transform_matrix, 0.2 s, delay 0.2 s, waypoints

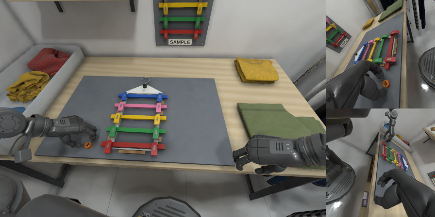R 298 -159 105, 0 0 -100, 7 100 0, 32, tips 15 23 125, 24 70 126, 6 71 126, -10 40 66, -21 39 60. L 243 381 51, 0 0 -100, -78 63 0, 32, tips 15 -23 124, 24 -71 126, 6 -71 126, -10 -41 66, -22 -39 59. Base. Head 18 47. Camera 104 25 532, 60 21 -78, 30 -95 -2
right matrix: -0.998 0.068 0.002 0.298 0.068 0.998 0.001 -0.159 -0.002 0.001 -1.000 0.105; gripper: 0.032; thumb: 0.015 0.023 0.125; index: 0.024 0.070 0.126; middle: 0.006 0.071 0.126; ring: -0.010 0.040 0.066; little: -0.021 0.039 0.060
left matrix: -0.627 -0.779 -0.002 0.243 -0.779 0.627 0.000 0.381 0.001 0.002 -1.000 0.051; gripper: 0.032; thumb: 0.015 -0.023 0.124; index: 0.024 -0.071 0.126; middle: 0.006 -0.071 0.126; ring: -0.010 -0.041 0.066; little: -0.022 -0.039 0.059
base: 0.000 0.000 0.000
head: 0.310 0.813

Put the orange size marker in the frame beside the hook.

right matrix: -0.998 0.068 0.001 0.298 0.068 0.998 0.001 -0.158 -0.001 0.001 -1.000 0.105; gripper: 0.033; thumb: 0.015 0.024 0.124
left matrix: -0.622 -0.783 0.006 0.244 -0.783 0.622 -0.004 0.382 0.000 -0.007 -1.000 0.034; gripper: 0.028; thumb: 0.015 -0.026 0.124; index: 0.024 -0.067 0.126; middle: 0.006 -0.067 0.126; ring: -0.010 -0.040 0.065; little: -0.021 -0.039 0.059
head: 0.308 0.813
